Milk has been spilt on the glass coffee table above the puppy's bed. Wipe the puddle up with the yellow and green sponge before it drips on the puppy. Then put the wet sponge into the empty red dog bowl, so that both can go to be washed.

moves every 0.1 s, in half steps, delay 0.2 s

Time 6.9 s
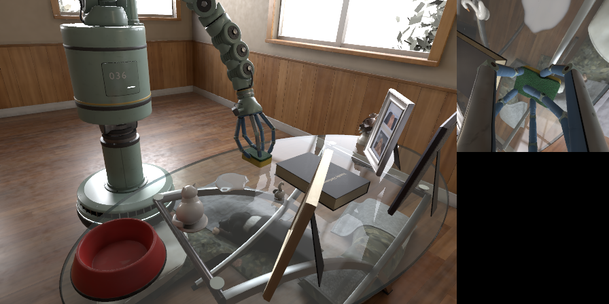C526 R532611482525593472495530595048t500459692i533489692m491488675r479529692l461487692e483494505

R475484437500524500500
R471500429499526502500
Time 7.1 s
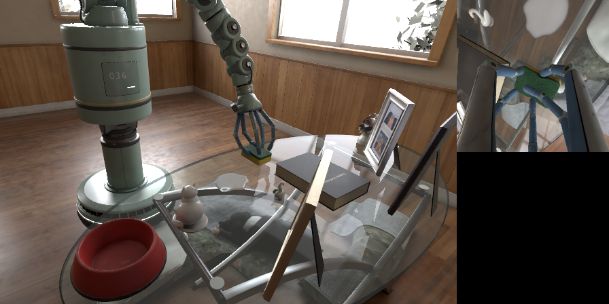C526 R531607479524593471498531595048t500459692i533489692m491488675r479529692l461487692e483490505

R471510431499526502500
R475510437500524500500
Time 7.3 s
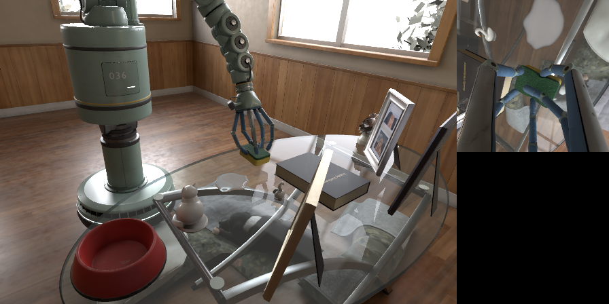C526 R528604473522593469507530595048t500459692i533489692m491488675r479529692l461487692e483487502

R481508448500520500500
R487506464500514500500
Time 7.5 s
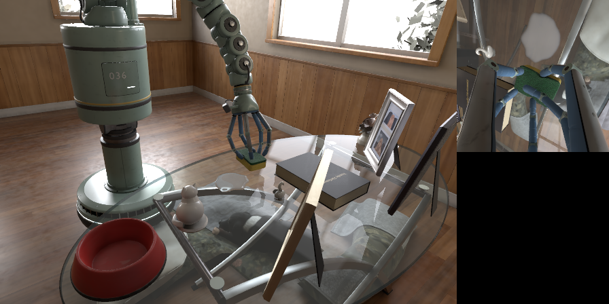C526 R524606465517593467516530594048t500459692i533489692m491488675r479529692l461487692e482489497

R493504482498508499500
hold
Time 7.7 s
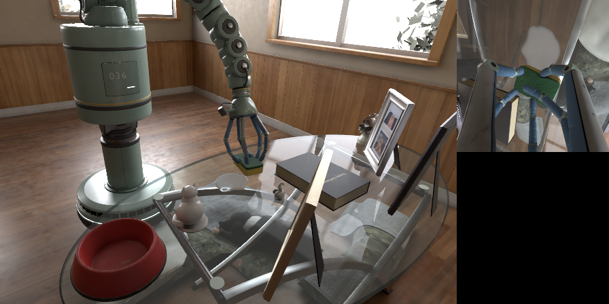C526 R522607459515593466523530593048t500459692i533489692m491488675r479529692l461487692e482490493

R497500501
hold
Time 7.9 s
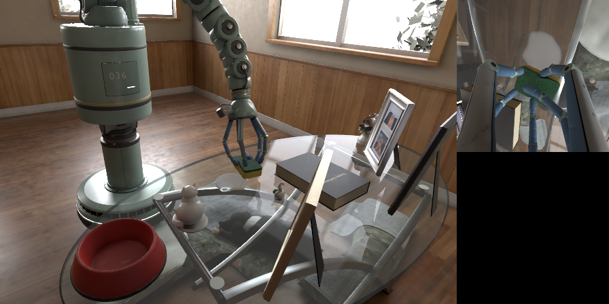C526 R521607457514593466526530592048t500459692i533489692m491488675r479529692l461487692e481490492

hold
hold
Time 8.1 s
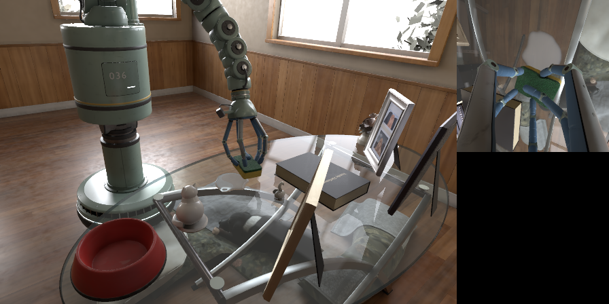C526 R521607457514593465526530592048t500459692i533489692m491488675r479529692l461487692e481490492

R498514499
R493528497
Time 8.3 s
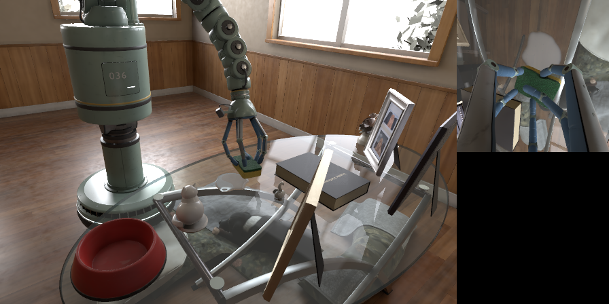C526 R521607457514593465526530592048t500459692i533489692m491488675r479529692l461487692e481490492

R482528492
R471518487
